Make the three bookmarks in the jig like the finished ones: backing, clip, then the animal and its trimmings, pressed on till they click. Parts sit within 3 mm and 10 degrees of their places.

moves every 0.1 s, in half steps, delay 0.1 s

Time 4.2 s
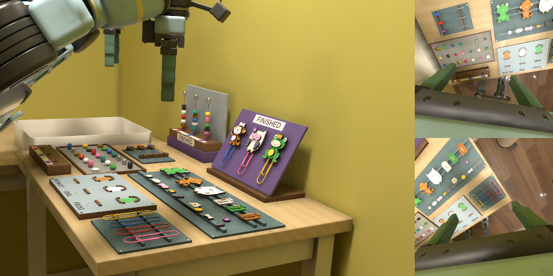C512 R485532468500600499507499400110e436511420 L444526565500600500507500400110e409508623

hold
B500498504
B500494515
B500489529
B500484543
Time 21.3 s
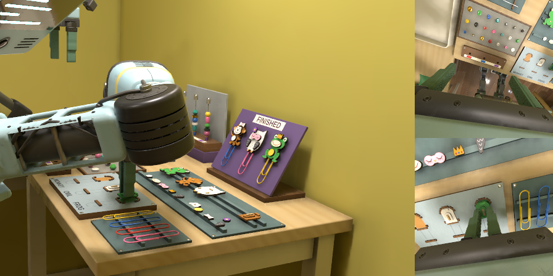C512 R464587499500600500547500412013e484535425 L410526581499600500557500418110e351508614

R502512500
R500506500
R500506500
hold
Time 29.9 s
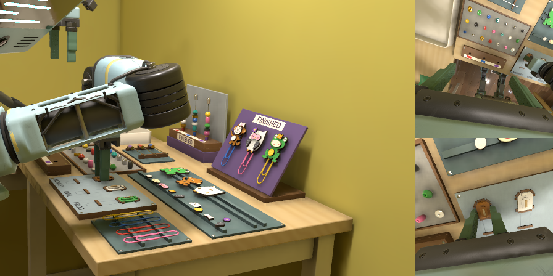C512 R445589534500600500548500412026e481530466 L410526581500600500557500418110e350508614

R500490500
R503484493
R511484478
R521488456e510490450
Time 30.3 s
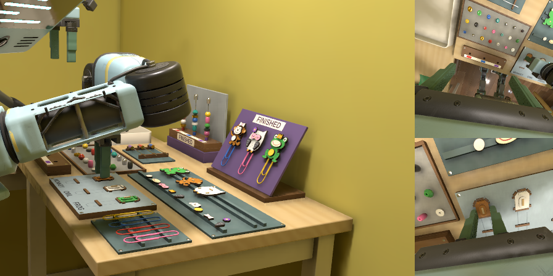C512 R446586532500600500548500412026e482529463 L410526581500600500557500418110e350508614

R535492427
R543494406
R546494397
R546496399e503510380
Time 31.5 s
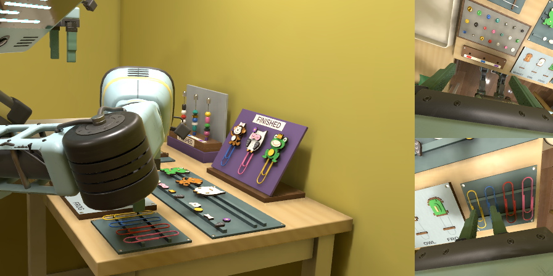C512 R474585469500600501548501412026e470544392 L410526581500600500557500418110e350508614

R539506417
R532508434
R521508456
R510506476498500498500
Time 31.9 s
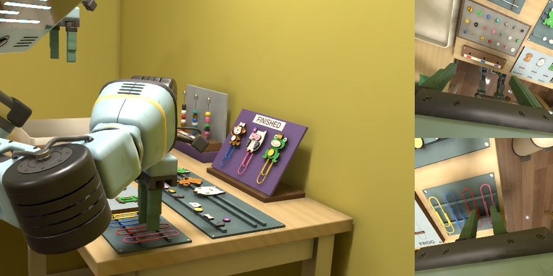C512 R481586453500600501548501412026e461550381 L410526581500600500557500418110e350508614

R505504491
R502502498
hold
hold
R500508502
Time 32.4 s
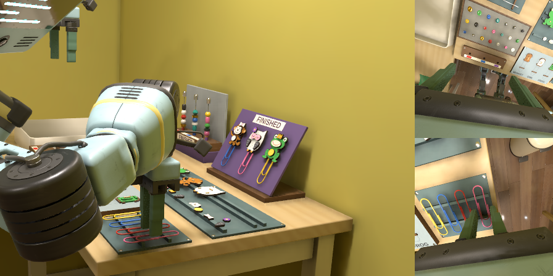C512 R481587453500600500548500412026e460550381 L410526581500600500557500418110e350508614

R500516502
R500516500
R502510500
hold
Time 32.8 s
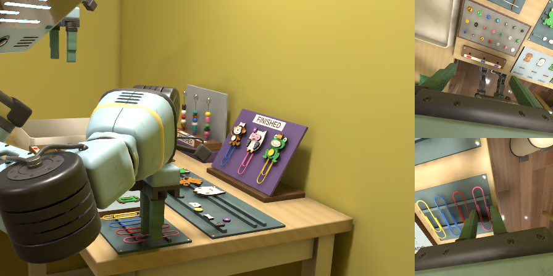C512 R481590453500600500548500412026e460551380 L410526581499600500557500418110e350508614

hold
hold
R498500500500500500493
hold
R500500500
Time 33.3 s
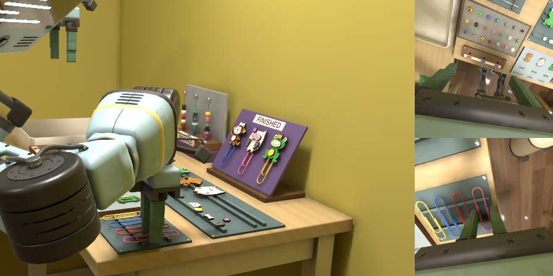C512 R481590453500600500548500412022e460551380 L410526581499600500557500418110e350508614

hold
R500494500500500500496
R500484500
R495478509
R487482520
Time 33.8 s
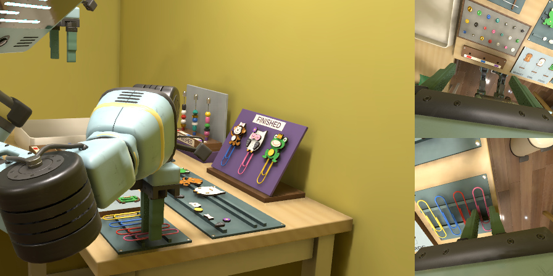C512 R481587454500600500548500412022e461550381 L410526581499600500557500418110e350508614

R474490541
R460494567
R453494583e551464565
R449494587e551456575
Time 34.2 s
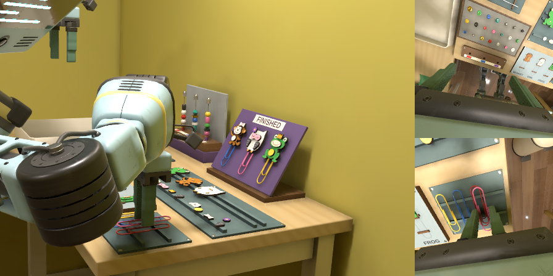C512 R473585467500600499548499412022e470545391 L410526581499600500557500418110e350508614

R449496585
R447498586
R447500586502500502500
R449502585
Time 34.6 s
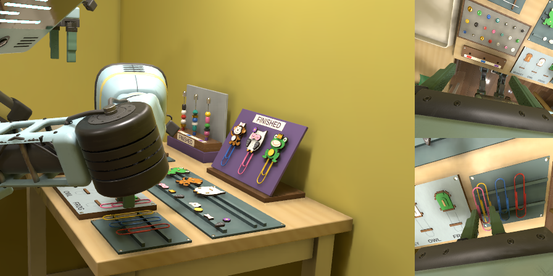C512 R462584485500600499548499412022e480537411 L410526581499600500557500418110e351508614

R449502585e525468603
R449502585e517468607
R452504579e510478602
R461506569e504486588
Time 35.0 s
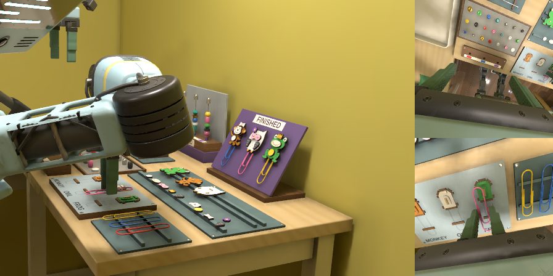C512 R453585502500600500548500412022e484531434 L410526581499600500557500418110e351508614

R470508552e500490565
R479510534
R489508518
hold
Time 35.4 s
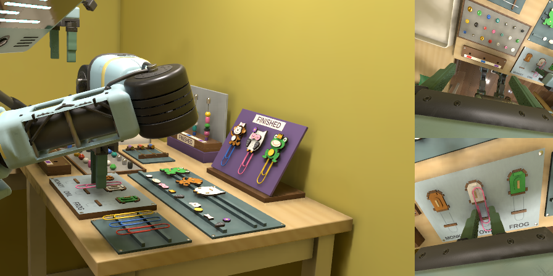C512 R447587512500600500548500412022e485529445 L410526581499600500557500418110e350508614

hold
hold
hold
R502504500
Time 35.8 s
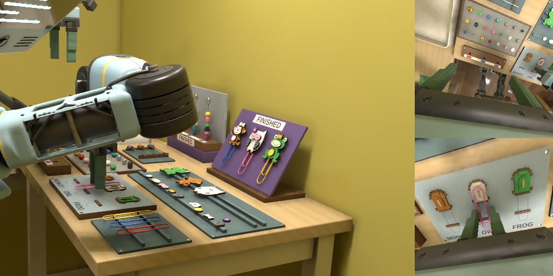C512 R447587512500600500548500412022e485530445 L410526581499600500557500418110e350508614

R502508500
R502510500
R500510500
hold
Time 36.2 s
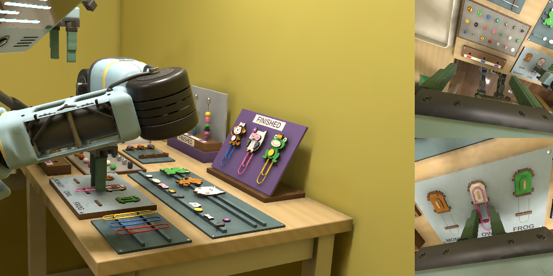C512 R447589512500600500548500412022e485531445 L410526581499600500557500418110e350508614

hold
R500498500
R500496500
hold
hold
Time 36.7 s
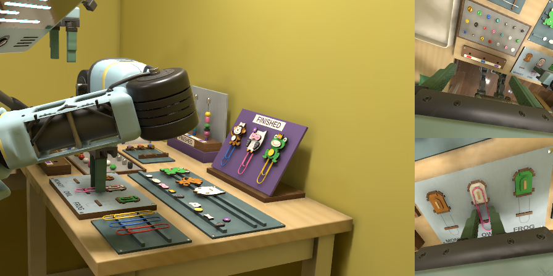C512 R447589512500600500548500412022e485531445 L410526581499600500557500418110e350508614

R500504500
R498508500
hold
hold
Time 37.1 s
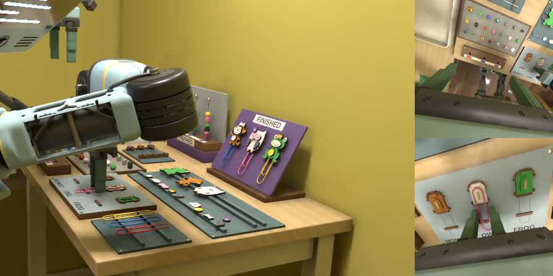C512 R447589512500600500548500412022e485531445 L410526581500600500557500418110e350508614

R500500500
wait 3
R500500500500500500510
R500500500500500500505
hold
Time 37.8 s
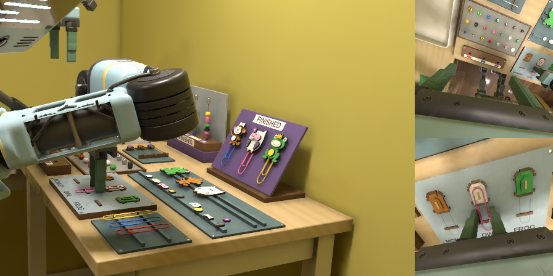C512 R447589512500600500548500412027e485531445 L410526581499600500557500418110e350508614

hold
R500498500
R500490500
R503484495
R510484484
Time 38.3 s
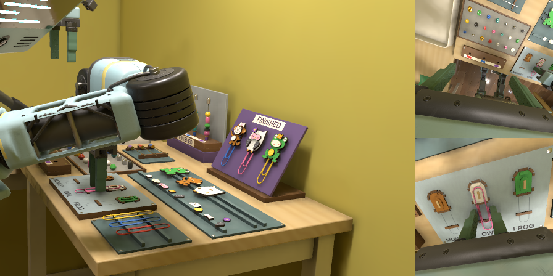C512 R447587512500600500548500412027e485530444 L410526581500600500557500418110e350508614

R519486469
R534488446
R543492430e493510410
R547496426
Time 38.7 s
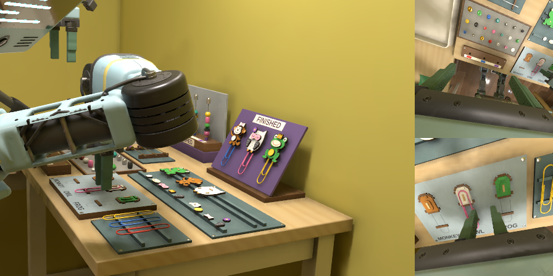C512 R453585501500600500548500412027e484532430 L410526581500600500557500418110e350508614

R547496426
R547498426
R543502430
R537506439
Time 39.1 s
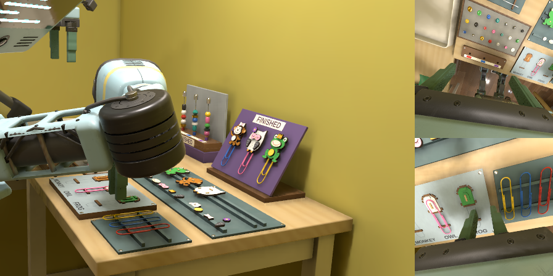C512 R463584485500600501548501412027e480538410 L410526581500600500557500418110e350508614

R529508453
R521510468e482508466
R511508482
R505504493
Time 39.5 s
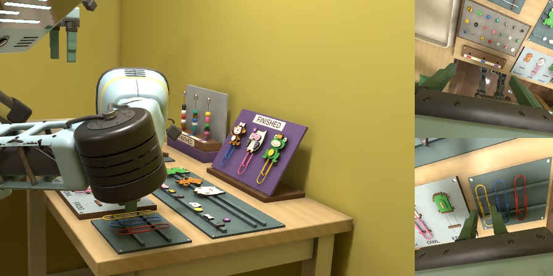C512 R468586477500600500548500412027e476541401 L410526581499600500557500418110e350508614

R502502498
hold
hold
R500510500
R500518500
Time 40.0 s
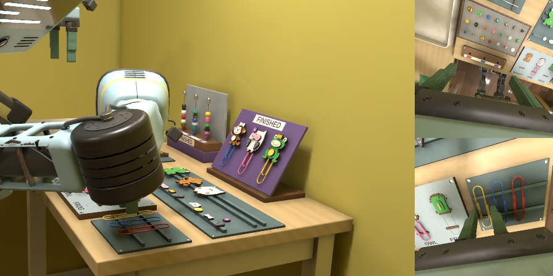C512 R468587477500600500548500412027e475541400 L410526581500600500557500418110e351508614

R500516500
R500510500
R500506500
hold
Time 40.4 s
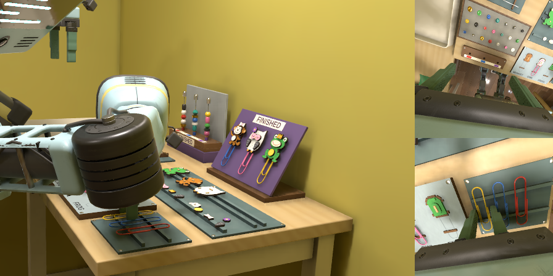C512 R468590477500600500548500412027e476542400 L410526581499600500557500418110e351508614

hold
hold
R500500502498500500491
hold
R500500500500500500500
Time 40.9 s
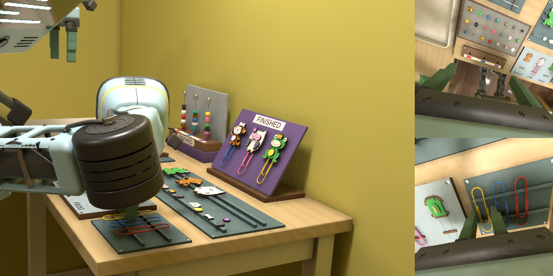C512 R468590477500600499548499412022e476542401 L410526581499600500557500418110e351508614

hold
R500494500
R500482500
R492474511
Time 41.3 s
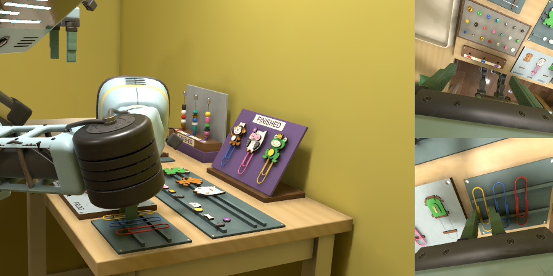C512 R468588477500600500548500412022e476542401 L410526581499600500557500418110e351508614

R479478530
R464486552
R453494571e529466589
R452506569e524468585
